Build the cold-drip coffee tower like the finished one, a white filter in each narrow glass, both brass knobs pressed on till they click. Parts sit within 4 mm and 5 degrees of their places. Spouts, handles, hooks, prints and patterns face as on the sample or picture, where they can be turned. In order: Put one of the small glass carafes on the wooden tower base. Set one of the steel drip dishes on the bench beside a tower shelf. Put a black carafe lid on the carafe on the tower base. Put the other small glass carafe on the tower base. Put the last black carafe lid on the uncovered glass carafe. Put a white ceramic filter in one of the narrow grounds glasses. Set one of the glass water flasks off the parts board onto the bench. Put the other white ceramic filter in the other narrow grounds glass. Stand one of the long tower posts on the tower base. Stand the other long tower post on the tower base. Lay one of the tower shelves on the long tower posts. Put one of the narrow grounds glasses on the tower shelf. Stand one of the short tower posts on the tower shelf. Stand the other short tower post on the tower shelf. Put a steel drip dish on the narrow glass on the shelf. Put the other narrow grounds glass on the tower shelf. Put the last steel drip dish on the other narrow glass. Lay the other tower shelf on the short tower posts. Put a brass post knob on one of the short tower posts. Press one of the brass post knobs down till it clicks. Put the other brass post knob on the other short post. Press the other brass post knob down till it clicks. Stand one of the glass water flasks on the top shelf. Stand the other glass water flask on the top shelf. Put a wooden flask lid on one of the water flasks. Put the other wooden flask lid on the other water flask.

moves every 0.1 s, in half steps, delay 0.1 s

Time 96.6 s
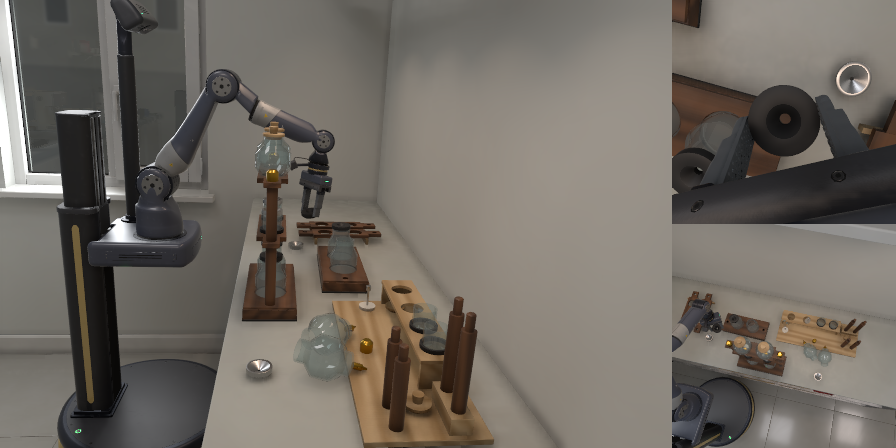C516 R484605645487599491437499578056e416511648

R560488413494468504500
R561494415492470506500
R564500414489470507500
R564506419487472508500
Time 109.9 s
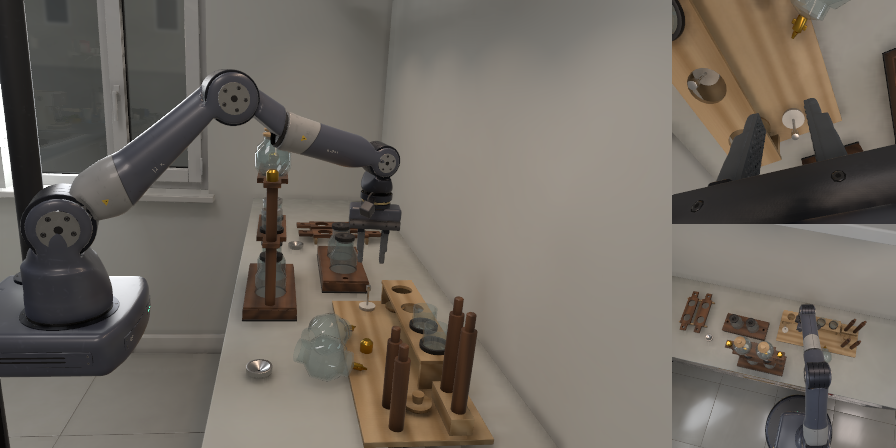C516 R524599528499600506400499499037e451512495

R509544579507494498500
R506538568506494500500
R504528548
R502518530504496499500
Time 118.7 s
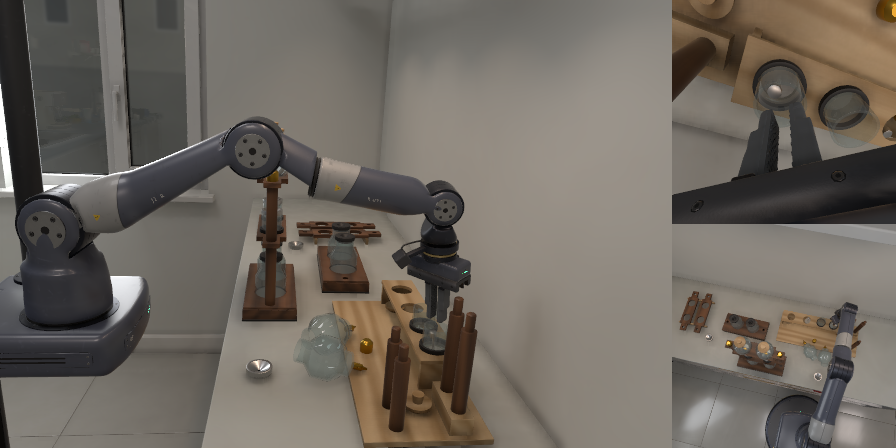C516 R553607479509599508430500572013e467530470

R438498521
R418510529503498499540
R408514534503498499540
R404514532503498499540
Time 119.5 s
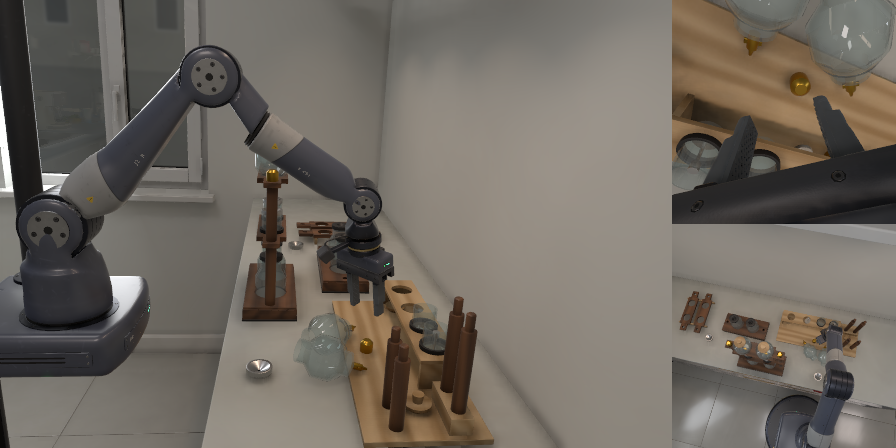C516 R518611491512599511428501570057e448502475

R411514531503498499540
R431510523503498499539
R452508515
R472504507
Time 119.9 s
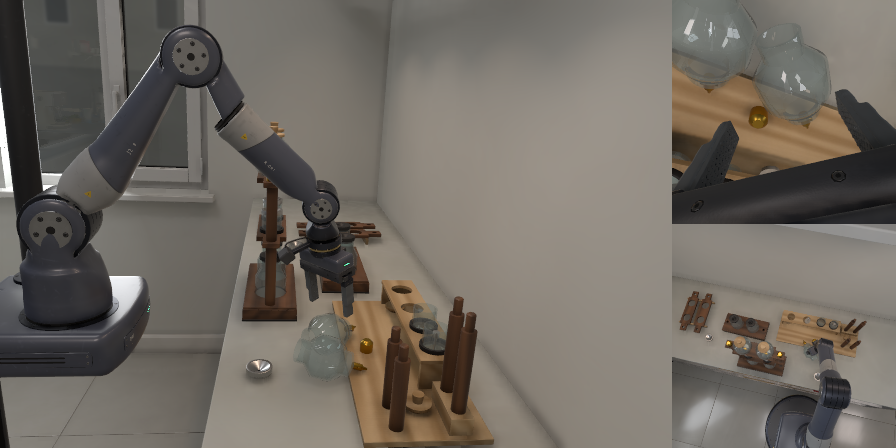C516 R501614497513598513427500569093e439495478

R489500502
hold
R498500499
hold
hold
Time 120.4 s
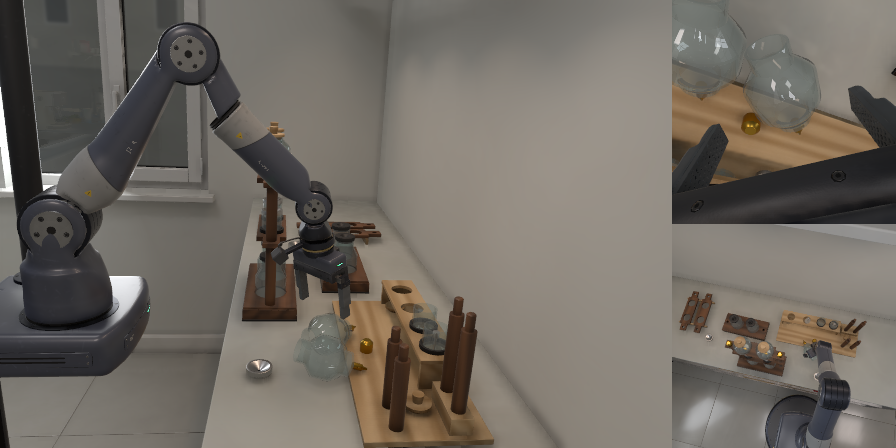C516 R499615498513598513427500569109e438494478

R500512500
R503526503
R507544505500498500500
R509556505
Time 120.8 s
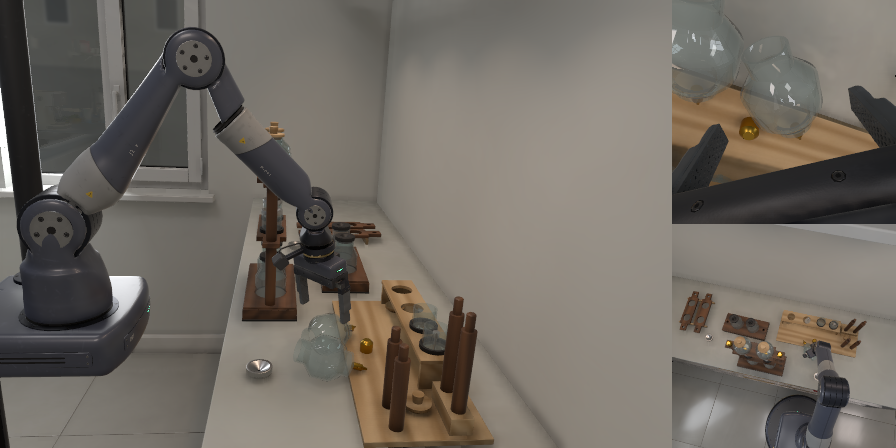C516 R500619499513598513427500569109e440495479

R509558505
R506552506500500500500
R505538504
R501524503500500500468
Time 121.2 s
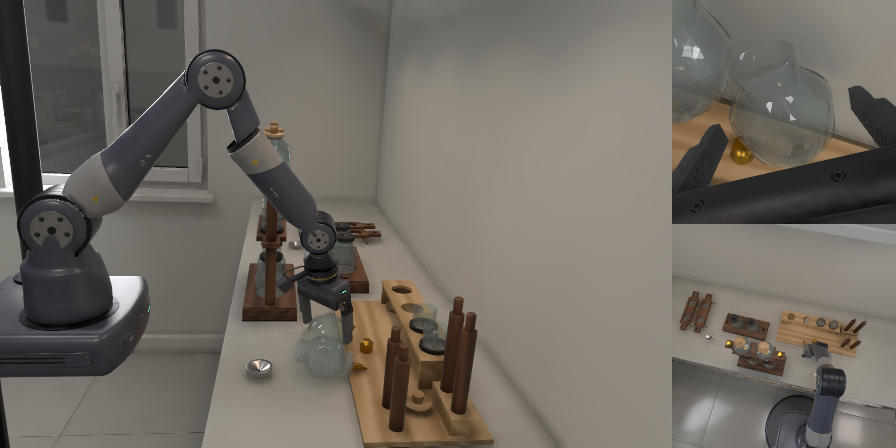C516 R502631500512598513427500568109e448503481

R500512500
hold
hold
hold
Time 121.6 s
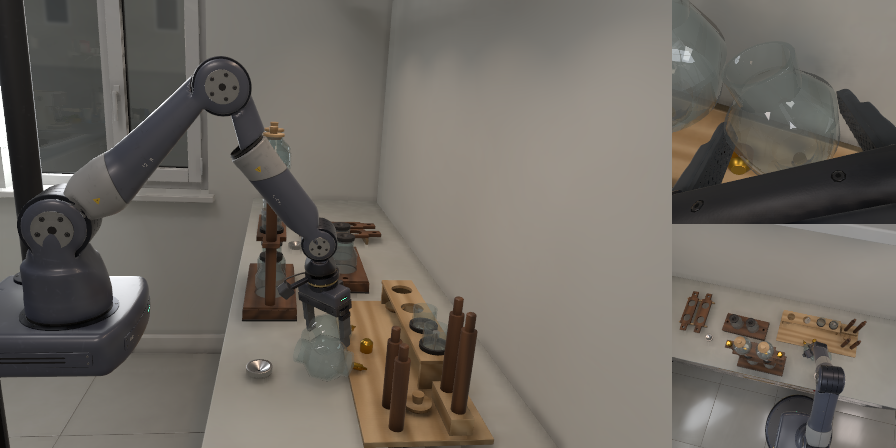C516 R502633500512598513427500568086e450506482

R498500499
hold
hold
R498500499500500500490
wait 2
R498484499
R497466497
R490442486500494500500
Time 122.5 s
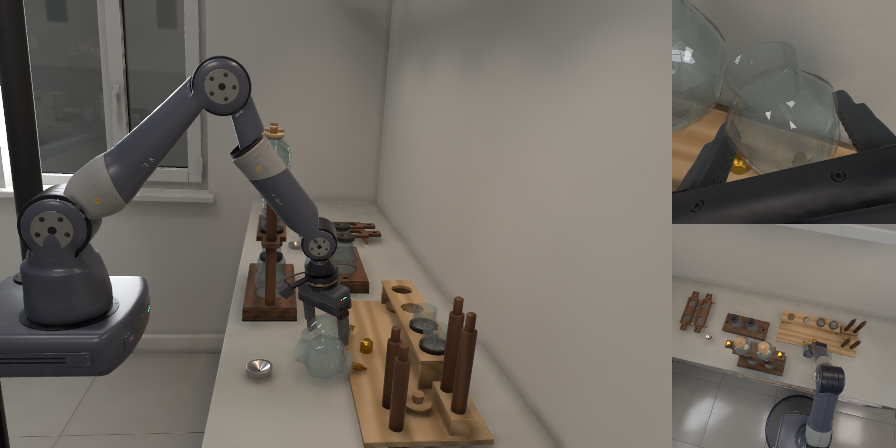C516 R502633501512598513427500568084e449505482

R480424472497486501500
R467418455495476502500
R455426440494468504500
R451436432494464504500
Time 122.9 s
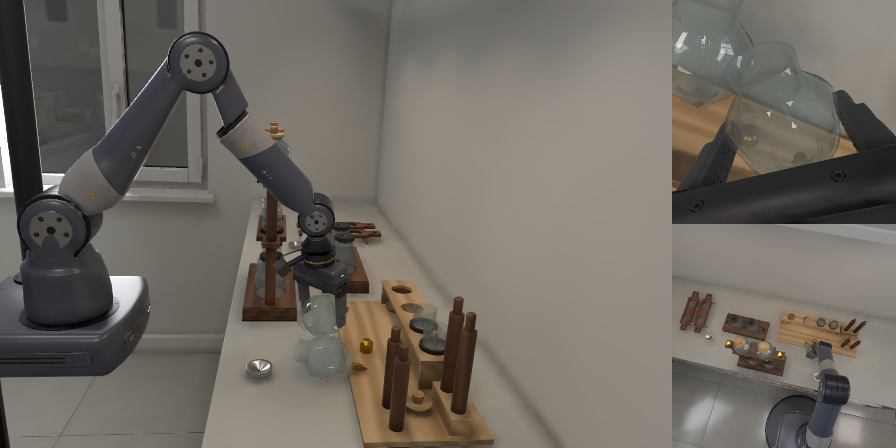C516 R498618495510599512420500560084e440495478

R455444429492464504500
R460456427492464504500
R467468425492464504500
R476482424490462503500
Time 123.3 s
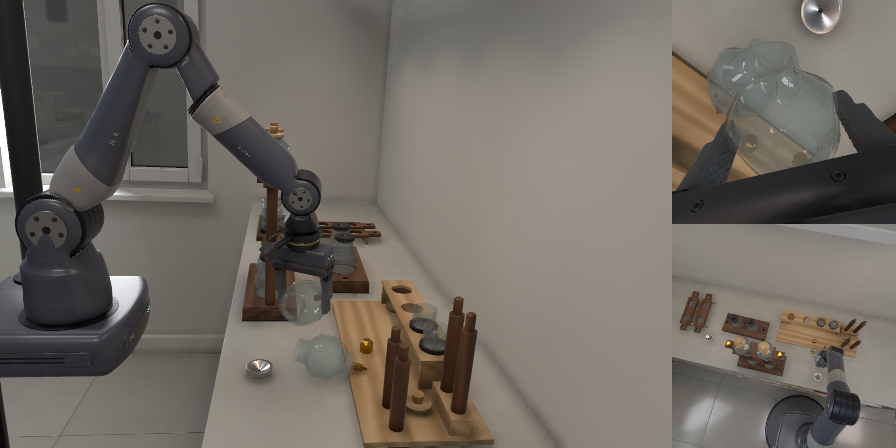C516 R488606480504600509407500537084e429487470

R484494423489462502500
R493510423489464502500
R500522422489464501500
R507536418489464501500
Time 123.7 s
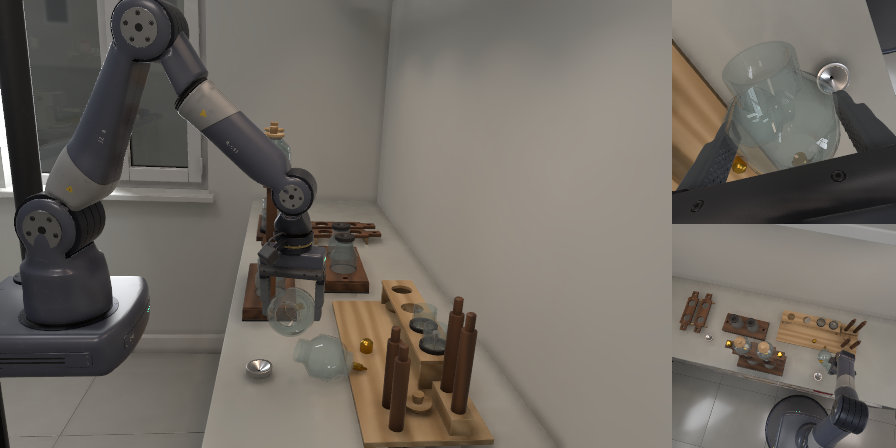C516 R485604465501600503401500513084e427486465

R514546418490464499500
R519554420488464498500
R521560422488466498500
R517564438491474497500
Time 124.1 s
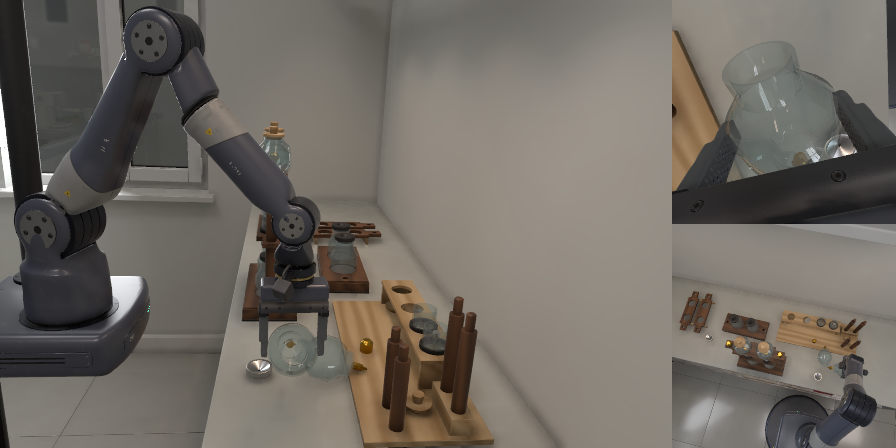C516 R488615446501600494402500482084e435491458

R513566456492482497500
R508554477496490499500
R502540494
R498528499
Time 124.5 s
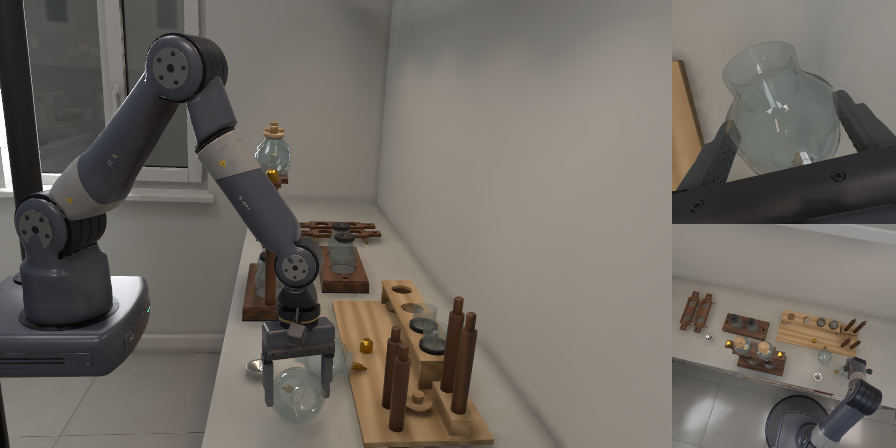C516 R491629435503599489405499468084e444500452

R497518501
R497508501501500498500
hold
hold
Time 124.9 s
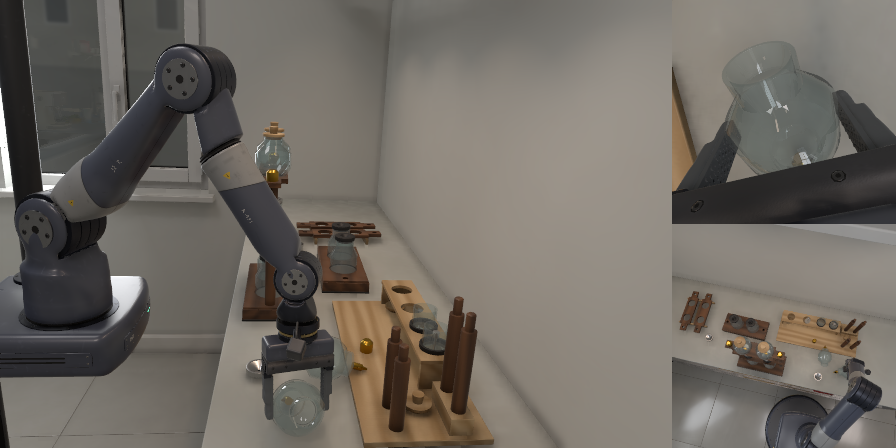C516 R491633435503599489405500467084e447503452

hold
R498502499500500500512
hold
hold
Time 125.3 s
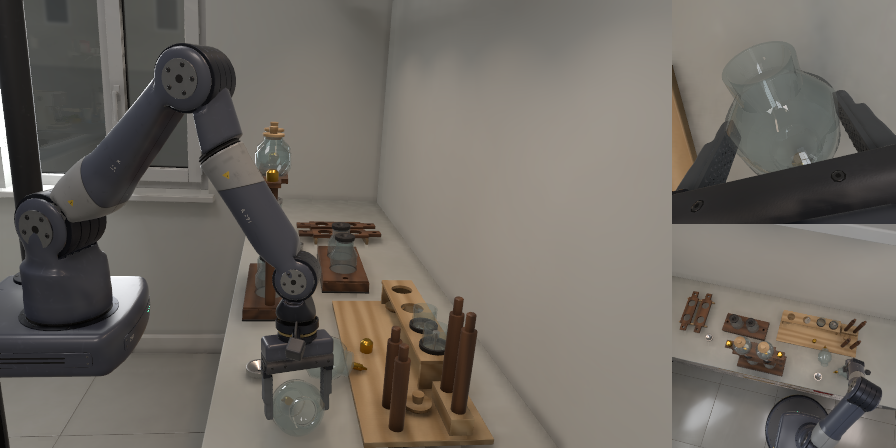C516 R491633435504599489406500467088e447503452

hold
R499490502
R499476504
R497460508500498500500
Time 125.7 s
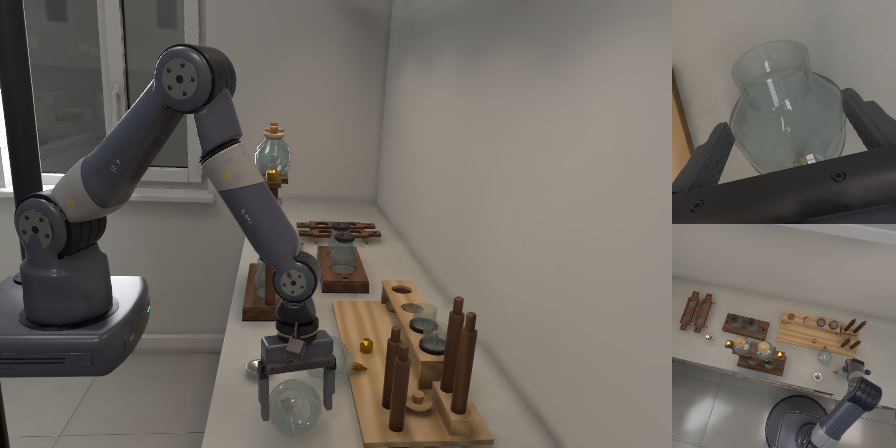C516 R491634435504599489406500467096e447502452

R501446511498496499500
R505444521492490497500
R514456534487482495500
R518470544484476492500
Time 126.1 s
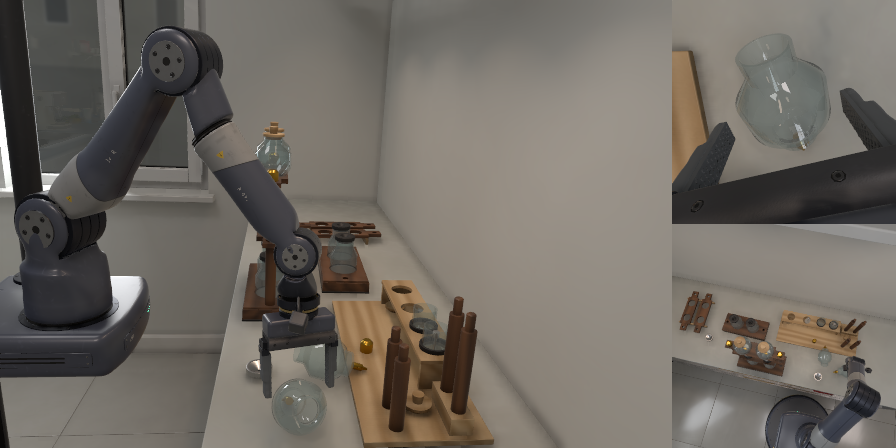C516 R492623438505599487407500464096e441496455

R521476550481472489500
R523478550481472489460
R525482551481472487500
R526484553482472485500
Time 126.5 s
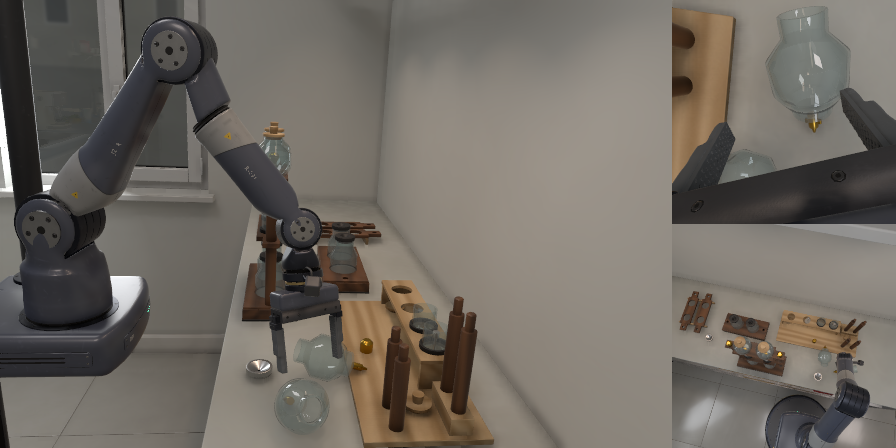C516 R496617448516596475416500446096e438493465

R525484555482470485500
R525488555484470486500
R527492556484472484500
R529494557485472482500
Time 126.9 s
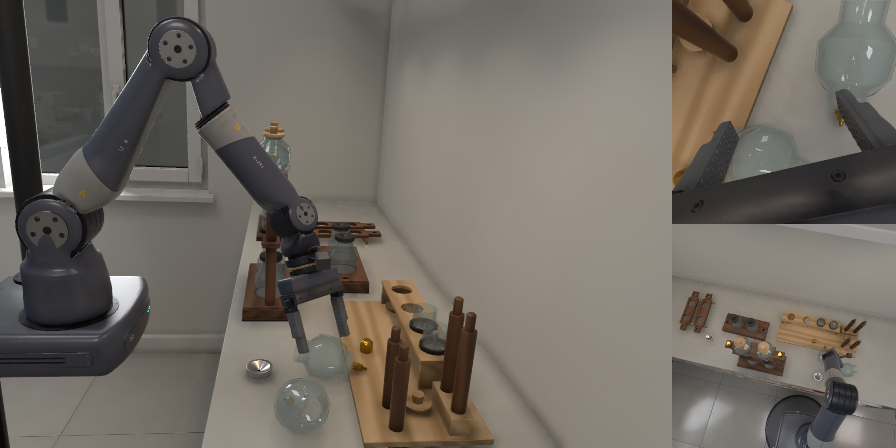C516 R502614460532589468429500429084e436492473

R529496557488472481500
R529500557488472481500
R530504559488472481500
R532508562490472480500
